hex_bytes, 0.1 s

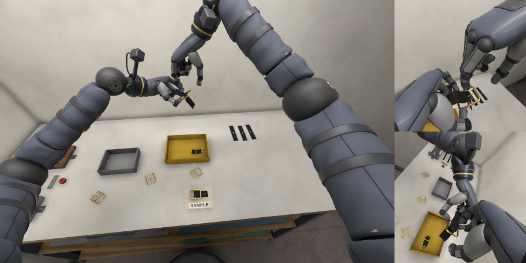R -26 246 455, 16 99 -6, -98 16 11, 29, tips 15 16 124, 15 78 125, 7 44 74, -10 40 66, -21 39 60. L -49 307 457, 79 60 -11, -13 0 -99, 21, tips 17 -22 107, 17 -70 108, 6 -45 63, -10 -43 56, -22 -42 51. Base. Head 0 46. Camera 619, 0 72 69, 100 0 0

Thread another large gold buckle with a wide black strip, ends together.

800800800800800800B28800800800800800800800800800800800800800800800800800800800800800F08800800800800800800800800800800800800800800800800800800800800
